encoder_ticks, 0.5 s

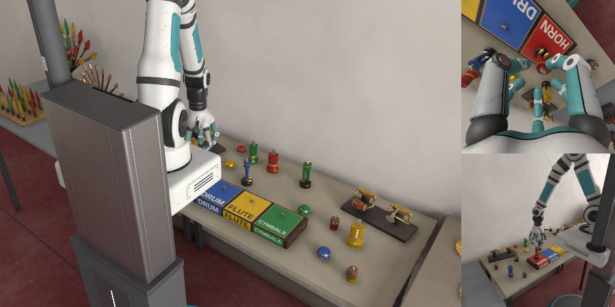R joints -27 19 136 1 25 -47, 377 162 169, -1 0 -100, 30 95 0, 52, tips 0 -34 146, 32 -10 146, 20 28 147, -20 27 146, -32 -11 147. Torso joints 743. Base. Camera -527 -656 905, 67 51 -53, 60 -80 0
1746,2263,3599,2058,2333,1513,52,0,-34,146,32,-10,146,20,28,147,-20,27,146,-32,-11,147,743,0,0,2048

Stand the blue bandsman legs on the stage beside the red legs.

1936,2302,3506,2045,2386,1250,52,0,-33,146,32,-10,146,20,28,146,-20,27,147,-32,-11,147,743,0,0,2048
